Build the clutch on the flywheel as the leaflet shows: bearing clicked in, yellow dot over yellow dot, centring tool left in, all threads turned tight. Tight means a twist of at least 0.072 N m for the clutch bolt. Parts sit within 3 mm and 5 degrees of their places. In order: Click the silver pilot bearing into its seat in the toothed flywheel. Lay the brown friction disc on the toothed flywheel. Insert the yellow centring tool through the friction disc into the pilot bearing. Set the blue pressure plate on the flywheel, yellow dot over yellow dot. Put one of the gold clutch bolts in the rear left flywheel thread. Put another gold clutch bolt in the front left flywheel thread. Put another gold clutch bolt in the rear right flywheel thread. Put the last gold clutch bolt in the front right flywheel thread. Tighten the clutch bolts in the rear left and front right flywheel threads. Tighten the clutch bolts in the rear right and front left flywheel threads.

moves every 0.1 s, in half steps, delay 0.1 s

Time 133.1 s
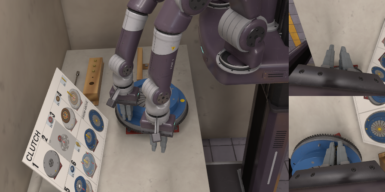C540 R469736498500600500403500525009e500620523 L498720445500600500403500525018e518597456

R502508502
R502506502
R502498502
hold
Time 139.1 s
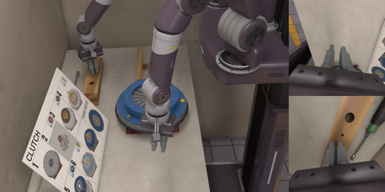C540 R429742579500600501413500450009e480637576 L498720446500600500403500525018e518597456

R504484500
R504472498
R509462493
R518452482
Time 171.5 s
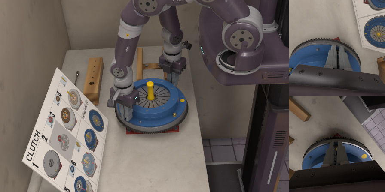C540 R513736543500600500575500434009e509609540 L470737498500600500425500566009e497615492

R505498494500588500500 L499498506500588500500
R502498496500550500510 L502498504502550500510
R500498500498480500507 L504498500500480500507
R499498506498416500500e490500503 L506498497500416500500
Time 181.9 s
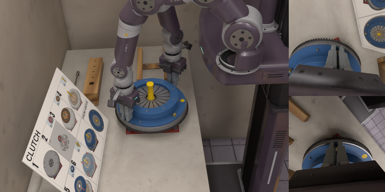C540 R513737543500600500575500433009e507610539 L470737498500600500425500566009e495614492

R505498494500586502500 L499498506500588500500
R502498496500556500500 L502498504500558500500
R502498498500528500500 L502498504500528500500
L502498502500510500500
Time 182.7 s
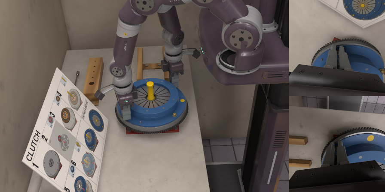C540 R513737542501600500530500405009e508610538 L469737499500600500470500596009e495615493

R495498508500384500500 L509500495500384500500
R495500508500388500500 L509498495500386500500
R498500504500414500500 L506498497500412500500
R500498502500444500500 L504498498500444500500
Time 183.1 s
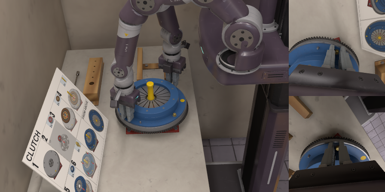C540 R512737544501600500590499457016e506610540 L470737498500600500410500543016e495614492

R500498500500472500500 L504498498500472500500
R502498500500498500484 L502498500500500500484
R504500498500548502500 L500500502500548500500
R506500497500594502500 L498500504500594500500
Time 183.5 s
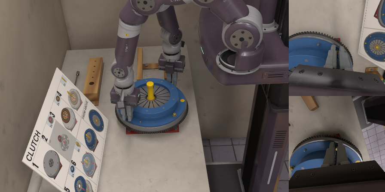C540 R512737544501600500595499468009e506610540 L470737498500600500405500533009e495614492

R507500495500614500500 L497500506500614500500
R507498495500612500500 L497500508500614500500
R505498494500588500500 L499500506500588500500
R502498496500550500510 L502498504500550500510
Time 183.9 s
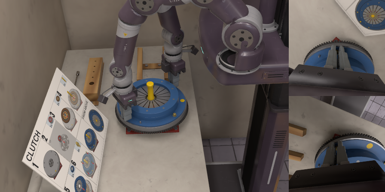C540 R513737543500600500543500410009e507610539 L469737499500600500457500590009e495615493

R500498502500480500507 L504498500500480500507
R499500506500416500500 L504498496500416502500
R497500506498388500500 L507500495500388502500
R495498506498388500500 L509500495502390500500
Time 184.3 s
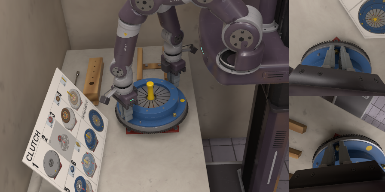C540 R513737543500600500566500425016e507610539 L470737499500600500433500575016e495614493

R496498504500412500500 L506498497502414500500
R498500502500442500500 L504498498500444500500
R500500502500472500500 L504498498500472500500
R502498502500500500484 L502498500500498500484
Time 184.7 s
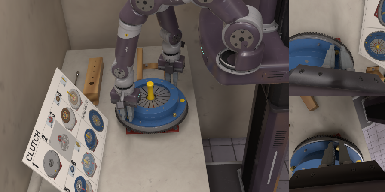C540 R512737544501600500596499473016e506610540 L471737498500600500404500528016e495614492

R506498499500548500500 L498498502500548500500
R508498497502594502500 L496498504500594500500
R507498493502614502500 L497498506498614500500
R505498492500614500500 L497498508498612500500
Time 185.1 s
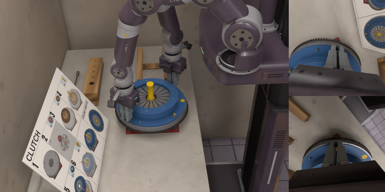C540 R513737543500600501575500434009e507610539 L470737498500600500425500566009e495614492

R503498492498588500500 L499498506500588500500
R500498496500550502510 L502498504502550500510
R498498500500482502507 L504498500502480500507
R498500504498418500500 L504498496500416500500
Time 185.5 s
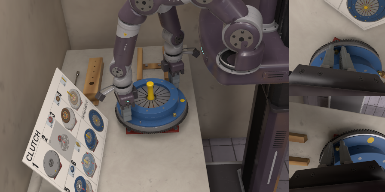C540 R513737542500600500535500406019e508610538 L469737499500600500466500594019e494615493

R497500508498388500500 L507500495500388500500
R495498508498388500500 L509500495500388500500
R496498504500414500500 L508498497500414500500
R498500502500444500500 L506498499500444500500
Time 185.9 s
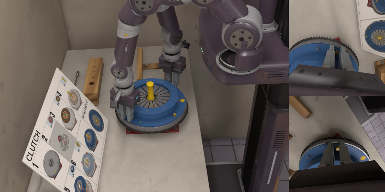C540 R512737544501600499590499457016e506610540 L470737498500600500410500543016e494614492

R502500500500472500500 L504498498500472500500
R502498500500500500484 L502498500500500500484
R504498498502548500500 L498498502500548500500
R506498497502594500500 L498498504500594500500
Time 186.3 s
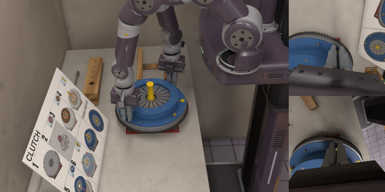C540 R512737544501600500595499468009e506610540 L470737498500600500405500533009e494614492

R507498495500614502500 L497498506500614500500
R507498495500612502500 L497498508498612500500
R505498494500588500500 L499498506500588500500
R502498496500550500510 L502498504502550500510
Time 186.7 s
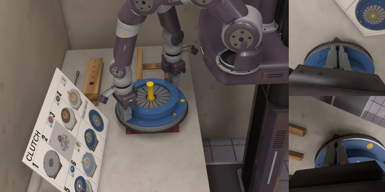C540 R513737543500600500543500410009e507610538 L469737499500600499457501590009e494614493

R500498502500480500507 L504498500500480502507
R499498506498416500500 L504498496500416502500
R497498508498388500500 L507498495500388500500
R495500506500388500500 L509498495500388500500
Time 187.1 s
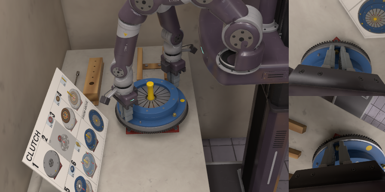C540 R513737543501600500566499425016e507610539 L470737499500600500434500575016e494614493

R496500504500412500500 L506498497500414500500
R500498502500442500500 L506500499502444500500
R502498502500472500500 L504500498502472500500
R502498500500500500484 L502498500500498500484
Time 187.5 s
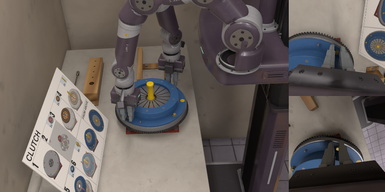C540 R512737544501600500596499473016e506610540 L471737498500600500404500528016e494614492

R504500498500548500500 L498498502498548500500
R506500497500594502500 L498498504498594500500
R507498495502614502500 L497498506500614500500
R507498493502614500500 L497498508500612500500
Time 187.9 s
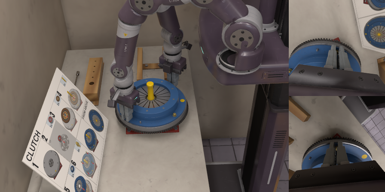C540 R513737543500600500575500434009e507610539 L470737498500600500425500566009e494614492

R505498494500588500500 L499498506500588500500
R502498496498556500500 L501498506500558500500
R502498498500528500500 L502498504500530500500
hold
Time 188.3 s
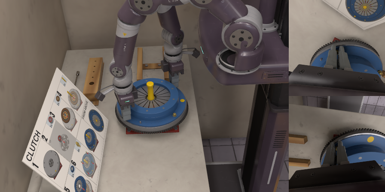C540 R514737542501600500527500404009e507610538 L469737499500600500473500596009e494614493

hold
R500500502498450502510 L504498498500450500510
R497500506498402502507 L507498495500402500507
R495500508500384500500 L509498493502384500500
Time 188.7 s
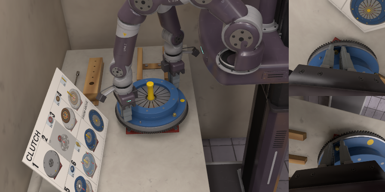C540 R513737542500600500549500413019e507610538 L469737499500600500451500587019e494614493

R495498506500388500500 L509498495502388500500
R498498504500414500500 L506498497500414500500
R498498504500444500500 L504498498500444500500
R500498502500472500500 L504498500500472500500
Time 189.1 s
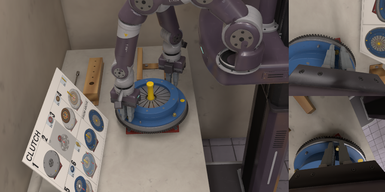C540 R512737544500600500594500467016e506610540 L471737498500600500406500534016e494614492

R502498500500500500484 L502500500500500500484
R506500499500548500500 L498500502500548500500
R508500497500592500500 L498500504498594500500
R507500495502614500500 L497500506498614500500
